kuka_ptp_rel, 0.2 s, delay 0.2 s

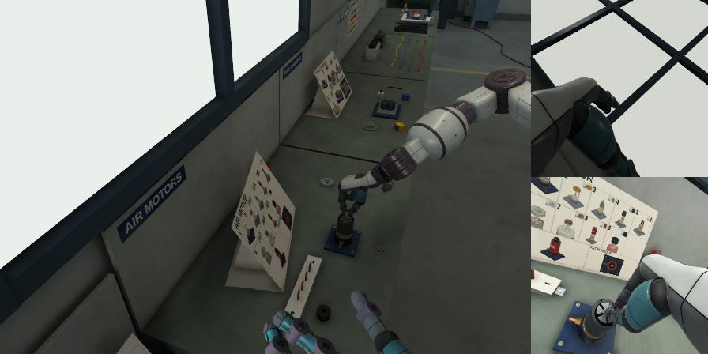R joints 111 67 -117 120 39 -54 85, 658 -309 137, 7 6 -100, 99 -16 6, 0, tips 22 48 153, 25 67 155, 9 56 79. L joints 30 26 37 134 49 -49 70, 570 454 601, 79 -59 17, -50 -77 -39, 119, tips 21 13 152, 30 -130 154, 6 -130 154. Torso joints 532. Base. Camera 525 738 1003, 32 -75 -58, -93 -37 -2

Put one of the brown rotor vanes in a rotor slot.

R: GRIP(0.4)
